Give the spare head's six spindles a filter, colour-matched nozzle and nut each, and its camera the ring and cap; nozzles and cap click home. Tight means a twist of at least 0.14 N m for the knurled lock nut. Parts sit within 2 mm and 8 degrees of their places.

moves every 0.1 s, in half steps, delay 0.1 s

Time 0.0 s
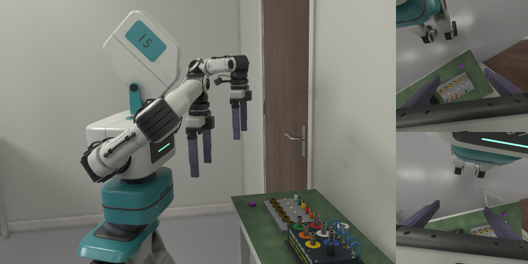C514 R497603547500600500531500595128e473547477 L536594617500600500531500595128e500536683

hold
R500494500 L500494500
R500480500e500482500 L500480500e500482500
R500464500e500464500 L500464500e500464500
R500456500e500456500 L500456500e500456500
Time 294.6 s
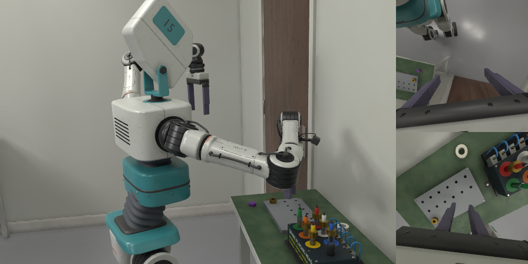C514 R573641574500600499448499414037e552591503 L498582683500600500455500589128e426524704

R480526580502466500500
R480528582502464500500
R482528580502464500500
R482528574500466500500
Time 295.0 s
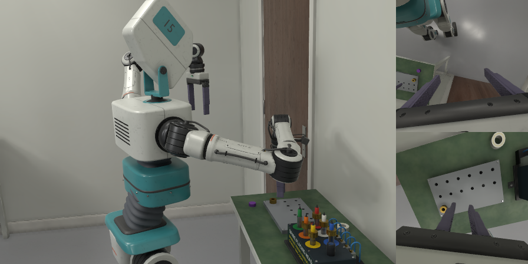C514 R568647592500600500473500404037e557593517 L498582683500600500455500589128e426525704

R484526566500466500500
R486522552502464500500
R490520538502464500500
R494518524502466500500
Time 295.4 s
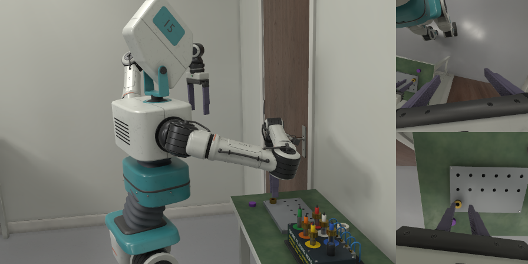C514 R565652605499600499499499400037e558595531 L498582683500600500455500589128e426525704

R498514512502468500500
R498508504502480500500
hold
R500500498500500498500
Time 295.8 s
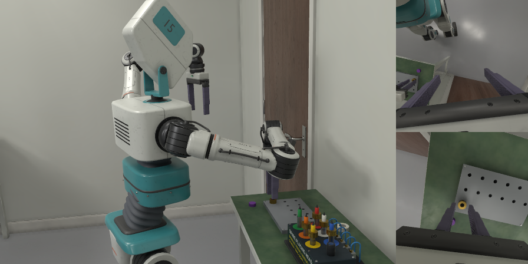C514 R564655608499600500518500402037e558596533 L498582683500600500455500589128e426525704

hold
R500500500500500500500
hold
hold
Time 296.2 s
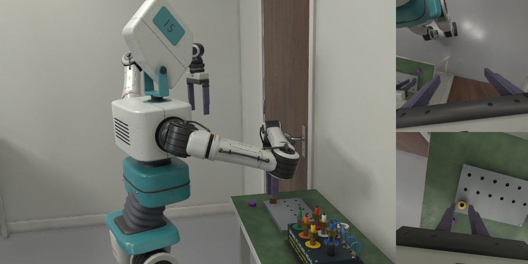C514 R564655607500600500518500402037e558596533 L498582683500600500455500589128e426525704

R502508502
R506516502
R504522500
R500522500
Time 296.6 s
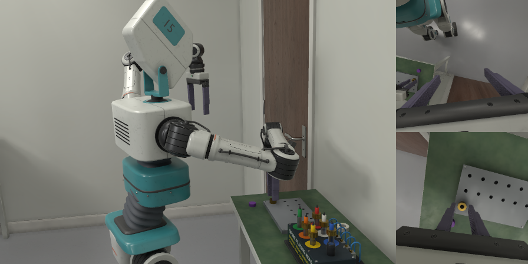C514 R565657608500600500518500402037e558597533 L498582683500600500455500589128e426525704

R500518500
R500510500
R500504500
hold
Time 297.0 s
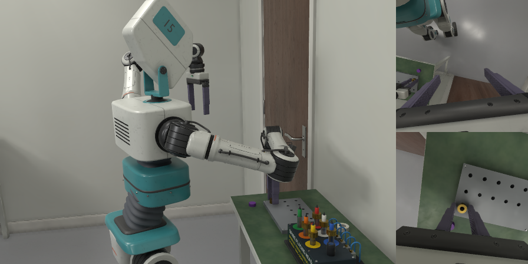C514 R565660608500600500518500402037e558599533 L498582683500600500455500589128e426525704

R500500500500500500483
hold
hold
hold
hold
hold
R500500500500500500493
R500500500500500500504
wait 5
R502486490500484500500
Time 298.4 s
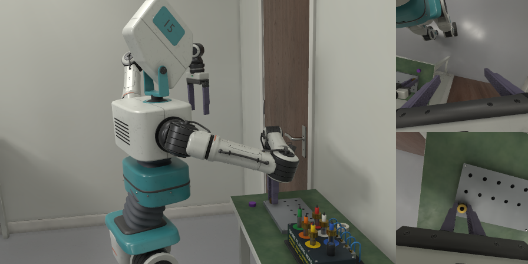C514 R565660608500600500518500402026e558599533 L498582683500600500455500589128e426525704

R502472476500468500500
R504460446500462500500
R506454418500462500500
R509454400500462502500
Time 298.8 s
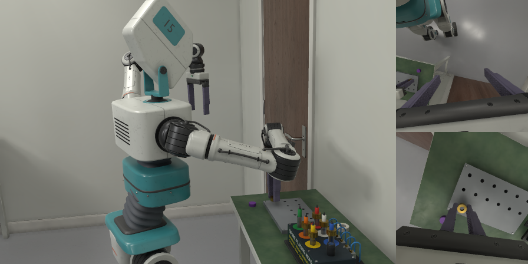C514 R565655602500600500537500407026e558595527 L498582683500600500455500589128e426525704

R509456396498460502500
R507458396498460500500
R507458396498462500500
R509458396498462502500
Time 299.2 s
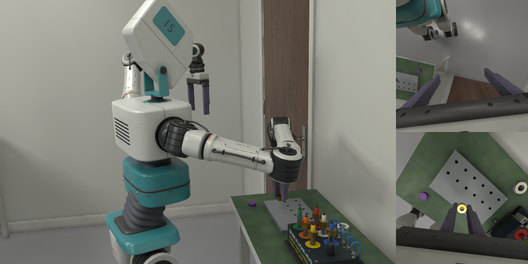C514 R567645580500600500562500422026e554589506 L498582683500600500455500589128e426525704

R509458396500462502500
R509458396500462500500
R509458396498462500500
R509458398498460502500
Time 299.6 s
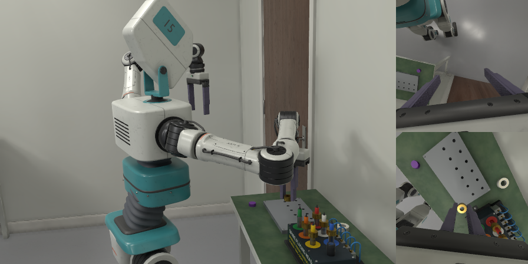C514 R569636557500600501582500443026e543582487 L498582683500600500455500589128e426525704

R509460402498460502500
R506468414500462500500
R504480428500462500500
R502496454498460500500
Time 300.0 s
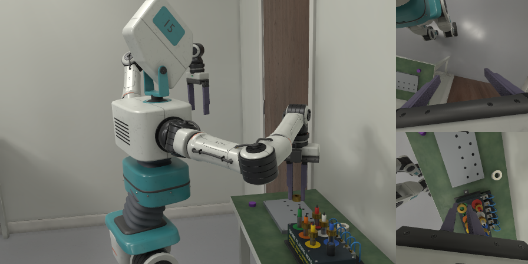C514 R570628536500600501595500469026e530576474 L498582683500600500455500589128e426525704

R502508478498462500500
R502510492500478500500
R502504498500494500500
R500500500
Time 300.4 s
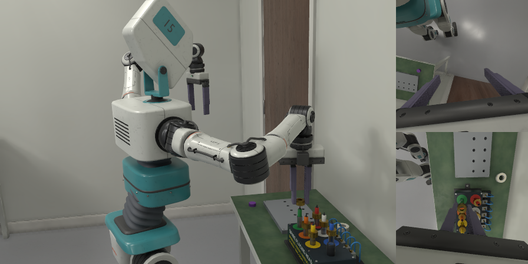C514 R571628529500600500600500493026e525575471 L498582683500600500455500589128e426525704

hold
hold
R498504502
R498508502
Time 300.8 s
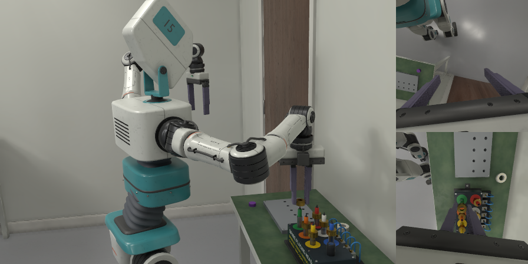C514 R571628529500600500600500493026e525575471 L498582683500600500455500589128e426525704

R498510500
R500512500
R500512500
R500512500
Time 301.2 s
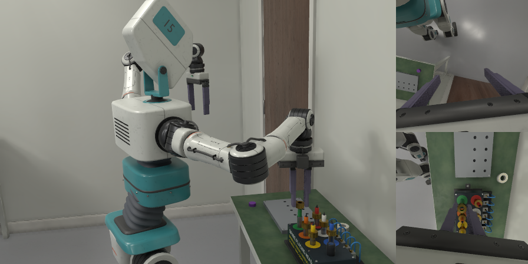C514 R570631529500600500600500493026e525575471 L498582683500600500455500589128e426525704

R500510500
R500510500
R500512500
R500512500
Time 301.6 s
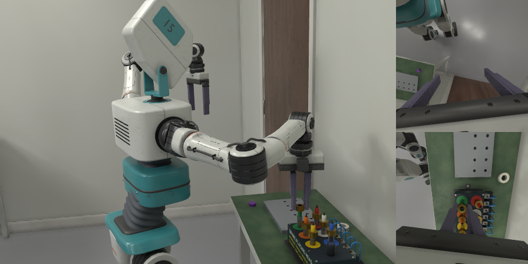C514 R570633529500600500600500493026e525575471 L498582683500600500455500589128e426525704

R500510500
R500510500
R500512500
R500512500
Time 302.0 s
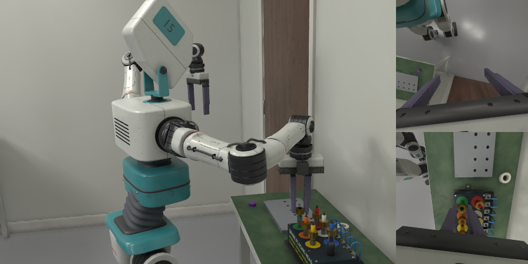C514 R570635529500600500600500493026e524575471 L498582683500600500455500589128e426525704

R500512500
R500510500
R500510500
R500510500
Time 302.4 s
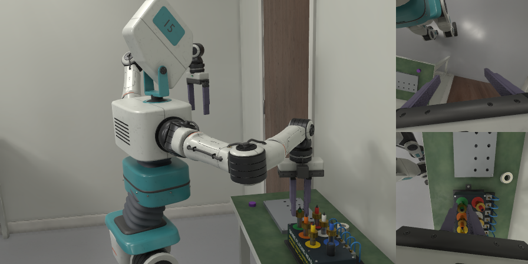C514 R570638529500600500600500493026e524575471 L498582683500600500455500589128e426525704

R500510500
R500506500
hold
hold
R500504500500542500500
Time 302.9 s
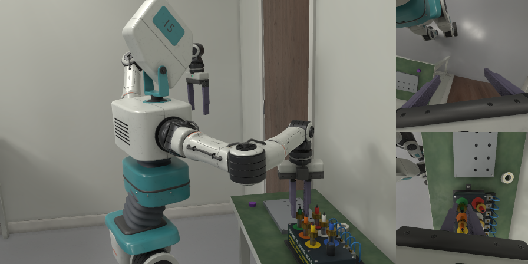C514 R570639530500600500600500493026e524575471 L498582683500600500455500589128e426525704

R500504500500584500500
R500504500500600500500
R500504500500602500500
R500504500500602500500
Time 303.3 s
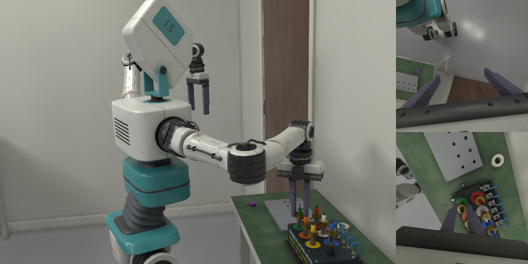C514 R570639530500600500585500447026e524575471 L498582683500600500455500589128e426525704

R500504500500602500500
R500504500500604500500
R500504500500604500500
R500504500500602500500
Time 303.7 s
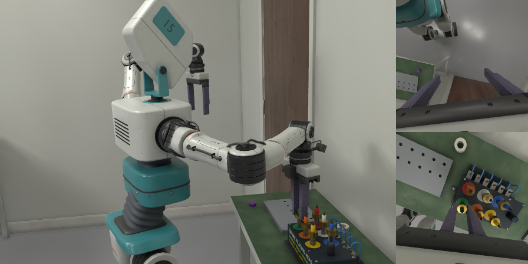C514 R570639530500600500525500403026e524575471 L498582683500600500455500589128e426525704

R500504500500602500500
R500504500500604500500
R500504500500604502500
R500504500500602502500
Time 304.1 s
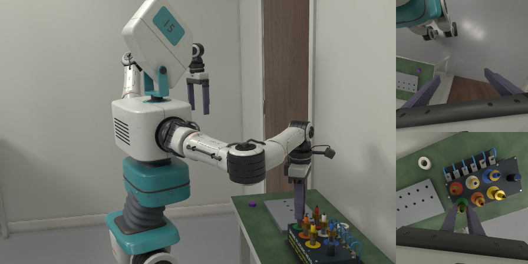C514 R570639530500600500451500413026e524575470 L498582683500600500455500589128e426525704

R500504500498602500500
R500504500498604500500
R500504500500604502500
R500504500500602502500
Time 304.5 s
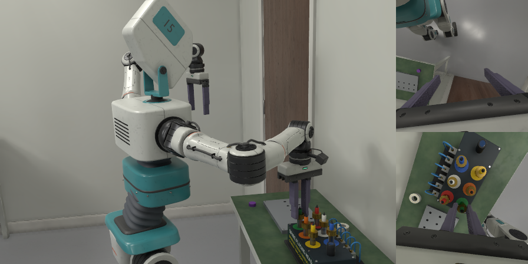C514 R570639529500600500404500471026e524575471 L498582683500600500455500589128e426525704

R500504500500596500510
R500504500500562500509
hold
hold
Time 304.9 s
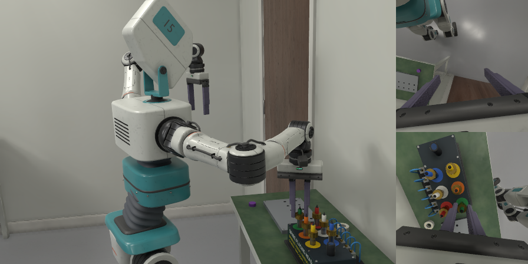C514 R570639529500600500406500533026e524575470 L498582683500600500455500589128e426525704

hold
hold
R500500500500494500500
R500500500500454500500
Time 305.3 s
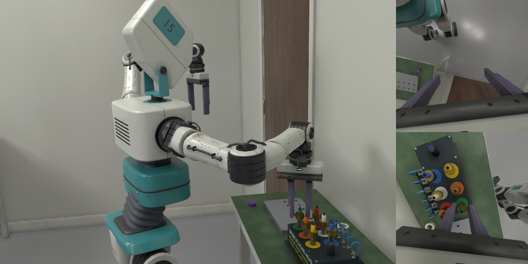C514 R570640529500600500406500534035e524575471 L498582683500600500455500589128e426525704

R500500500500414500500
R500500500500394500500
R500500500500390500500
R500500500500390500500
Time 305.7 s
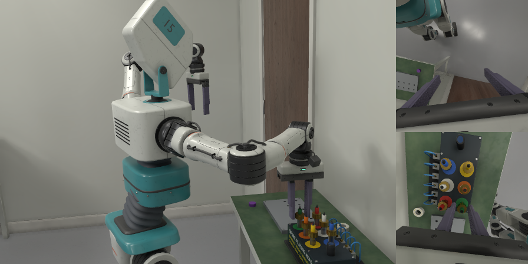C514 R570640529500600500402500482035e524575471 L498582683500600500455500589128e426525704

R500500500500390500500
R500500500500390500500
R500500500500390500500
R500500500500390500500
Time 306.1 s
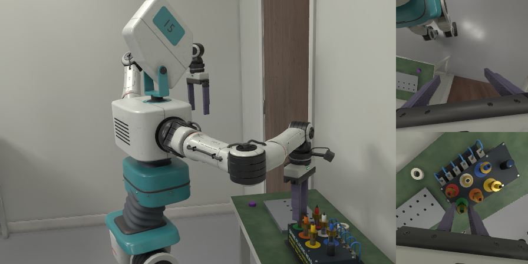C514 R570640529500600500447500415035e524576471 L498582683500600500455500589128e426525704

R500500500502390500500
R500500500502388500500
R500500500500390500500
R500500500500390500500
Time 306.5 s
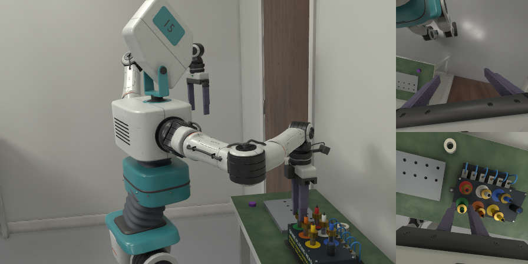C514 R570640529500600500527500404035e524575470 L498582683500600500455500589128e426525704

R500500500500390500500
R500500500500390500500
R500500500500390500500
R500500500500390500500
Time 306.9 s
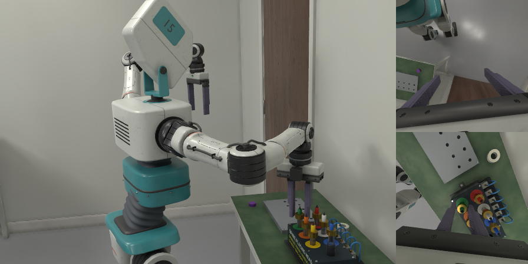C514 R570640529500600500589500454035e524576471 L498582683500600500455500589128e426525704

R500500500500390500500
R500500500500390500500
R500500500500390500500
R500500500500390500500
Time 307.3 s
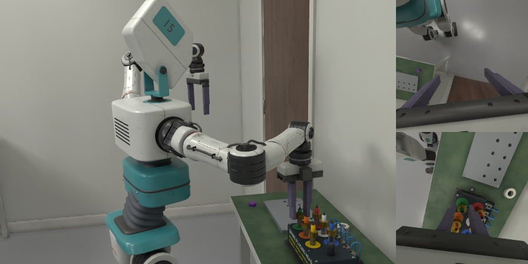C514 R570640530500600500594500535035e524576471 L498582683500600500455500589128e426525704

R500500500500390502500
R500500500500390502500
R500500500500390500500
R500500500500388500500
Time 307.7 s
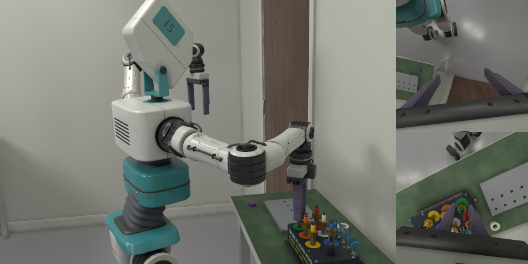C514 R570640530500600500538500592035e524576471 L498582683500600500455500589128e426525704

R500500500500388500500
R500500500500390500500
R500500500500398500500
R500500500500436500500
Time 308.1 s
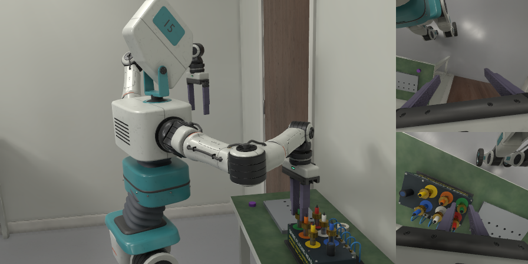C514 R570640530500600500457500590035e524576471 L498582683500600500455500589128e426525704

hold
R500500500500496500500
R500500500500500500482
hold
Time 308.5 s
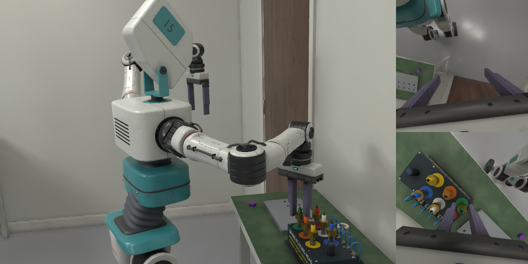C514 R570640530500600500433500574035e524576471 L498582683500600500455500589128e426525704

hold
hold
hold
hold
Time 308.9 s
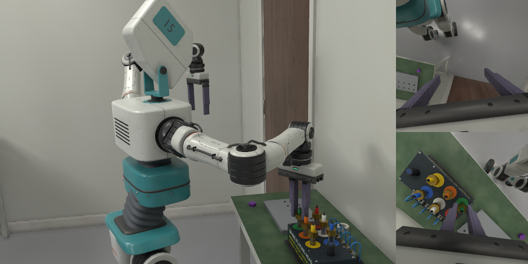C514 R570640530500600500433500575026e524576471 L498582683500600500455500589128e426525704

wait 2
R500500500500546500500
R500500500500592500500
R500500500500608500500
R500500500500610500500
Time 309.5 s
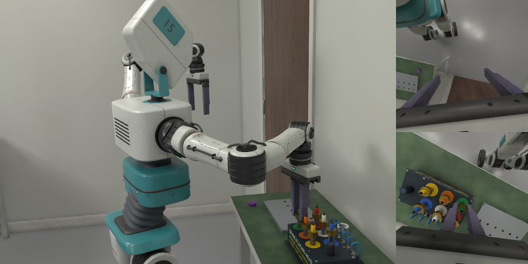C514 R570640530500600500471500596026e524576471 L498582683500600500455500589128e426525704

R500500500500610500500
R500500500500610500500
R500500500500612500500
R500500500500612500500
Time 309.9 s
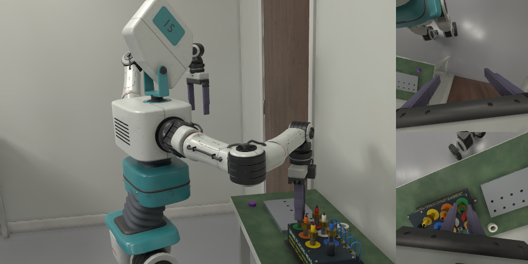C514 R570640530500600500551500586026e524576471 L498582683500600500455500589128e426525704

R500500500500610500500
R500500500500610500500
R500500500500610500500
R500500500500610500500
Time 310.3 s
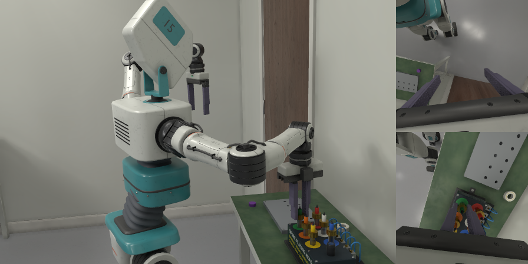C514 R570640530500600500598500520026e524576471 L498582683500600500455500589128e426525704

R500500500500610500500
R500500500500610500500
R500500500500610500500
R500500500500612502500
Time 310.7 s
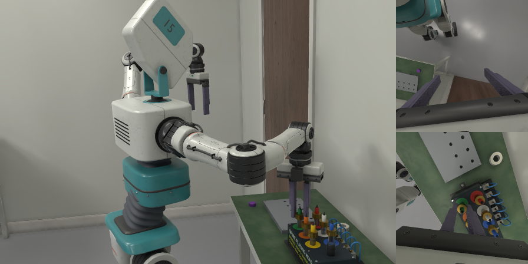C514 R570640530500600500582500442026e524576470 L498582683500600500455500589128e426525704

R500500500500612502500
R500500500500610500500
R500500500500610500500
R500500500500610500500
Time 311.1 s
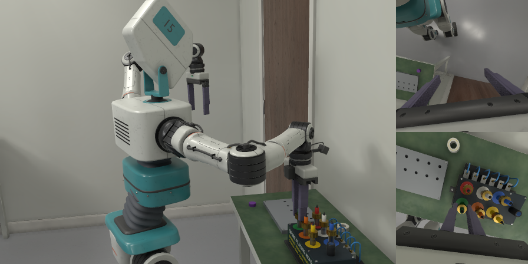C514 R570640530500600500512500401026e524576471 L498582683500600500455500589128e426525704

R500500500498610500500
R500500500500610500500
R500500500500612500500
R500500500500612500500
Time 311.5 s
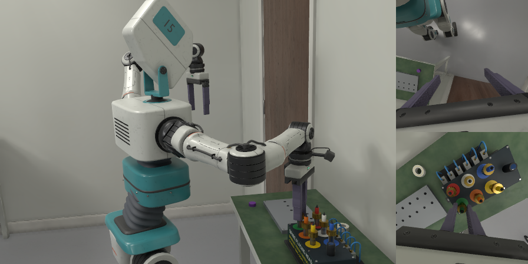C514 R570640530500600500435500424026e524576470 L498582683500600500455500589128e426525704

R500500500500610500500
R500500500500610502500
R500500500500610500500
R500500500500602500510
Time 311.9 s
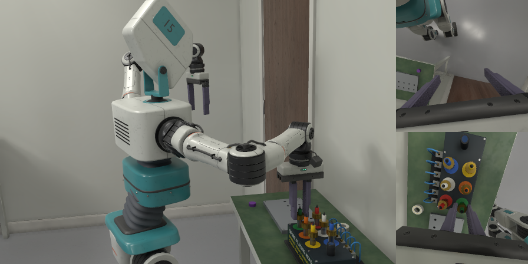C514 R570640530500600500400500497026e524576470 L498582683500600500455500589128e426525704

R500500500500564502509
R500500500500524502500
hold
R500500500500492500500
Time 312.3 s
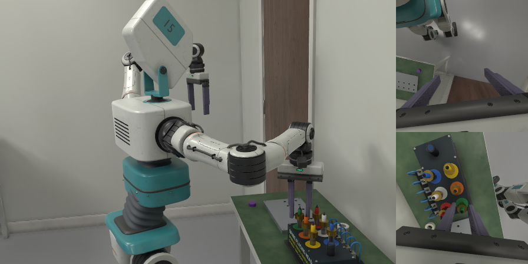C514 R570640529499600500406499535035e524576471 L498582683500600500455500589128e426525704

R500500500500454500500
R500500500500412500500
R500500500500392500500
R500500500500390500500
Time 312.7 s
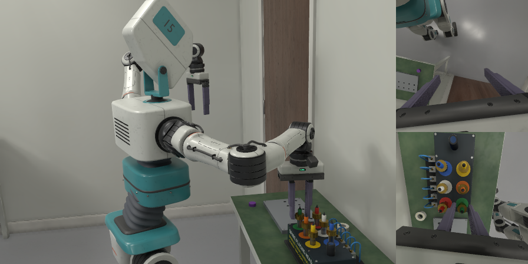C514 R571640529499600500400499492035e524576471 L498582683500600500455500589128e426525704

R500502500500390500500
R500502500500390500500
R500500500502390500500
R498500500502390500500
